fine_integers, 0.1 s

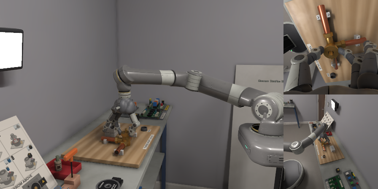R 704 -21 955, 0 0 -100, 93 -37 0, 42, tips 0 -33 175, 30 106 171, 0 32 178, -30 105 172. Base. Camera 444 1036 1379, 16 -96 -21, -99 -16 -1
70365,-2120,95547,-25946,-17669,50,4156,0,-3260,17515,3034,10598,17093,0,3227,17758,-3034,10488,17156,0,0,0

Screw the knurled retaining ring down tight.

70187,-2581,95631,-28208,-13761,46,0,0,-445,16430,3034,9898,17493,0,-1202,15713,-3034,9875,17436,0,0,0
